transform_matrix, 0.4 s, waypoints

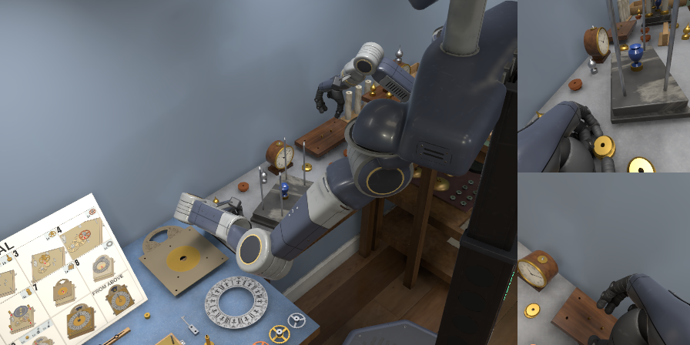R 446 -282 993, 1 0 -100, 98 -18 1, 37, tips 15 21 124, 23 72 125, 6 73 125, -10 41 66, -22 39 59. L 498 131 816, -33 -17 -93, -44 90 -2, 16, tips 18 -24 106, 17 -67 108, 6 -44 72, -10 -40 63, -21 -39 57. Base. Camera -199 930 1889, 47 -61 -63, -82 -57 -7
right matrix: 0.178 0.984 0.006 0.446 0.984 -0.178 -0.002 -0.282 -0.001 0.007 -1.000 0.993; gripper: 0.037; thumb: 0.015 0.021 0.124; index: 0.023 0.072 0.125; middle: 0.006 0.073 0.125; ring: -0.010 0.041 0.066; little: -0.022 0.039 0.059
left matrix: -0.838 -0.437 -0.326 0.498 -0.401 0.899 -0.174 0.131 0.370 -0.015 -0.929 0.816; gripper: 0.016; thumb: 0.018 -0.024 0.106; index: 0.017 -0.067 0.108; middle: 0.006 -0.044 0.072; ring: -0.010 -0.040 0.063; little: -0.021 -0.039 0.057
base: 0.000 0.000 0.000

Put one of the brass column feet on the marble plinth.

right matrix: 0.178 0.984 0.006 0.446 0.984 -0.178 -0.001 -0.282 0.000 0.006 -1.000 0.993; middle: 0.006 0.072 0.125; ring: -0.010 0.040 0.066
left matrix: -0.850 -0.407 -0.335 0.508 -0.370 0.913 -0.171 0.114 0.376 -0.021 -0.927 0.857; gripper: 0.001; thumb: 0.017 -0.027 0.106; index: 0.018 -0.061 0.106; middle: 0.006 -0.044 0.067; ring: -0.010 -0.040 0.058; little: -0.020 -0.039 0.054
